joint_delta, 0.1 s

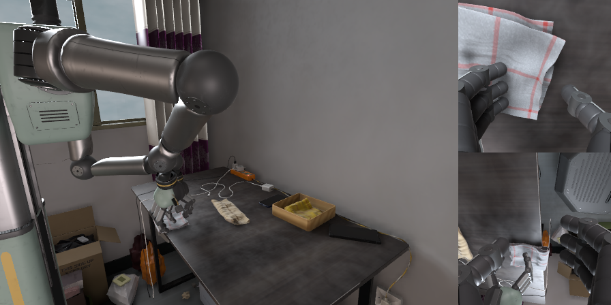R joints 80 50 -123 135 -40 -36 -31, 311 -129 864, 13 29 -95, -98 -10 -17, 59, tips 0 -39 145, 23 37 146, 0 37 147, -23 37 146. L joints -7 6 -28 106 2 -95 -149, 388 90 764, 5 1 -100, 99 10 5, 62, tips 0 41 145, 23 -39 146, 0 -39 147, -23 -39 146. Torso joints 816. Base. Camera 151 -872 1255, 43 87 -23, 89 -45 -4

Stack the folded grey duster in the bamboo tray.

R500500500500500500500501t500500500i500500500m500500500r500500500 L502511488505502517512501t500500500i500500500m500499499r500500500 B500500500
